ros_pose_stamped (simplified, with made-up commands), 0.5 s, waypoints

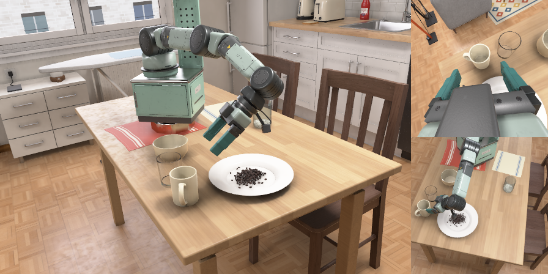R 523 340 176, 33 -65 -68, -89 -45 0, 94. Camera 1432 620 609, -87 -29 -40, -28 96 -7
pose: {position: {x: 0.5229, y: 0.3397, z: 0.1764}, orientation: {x: 0.782, y: -0.479, z: 0.341, w: 0.207}}
gripper: {position: 0.0940}

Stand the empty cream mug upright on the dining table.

finished: true
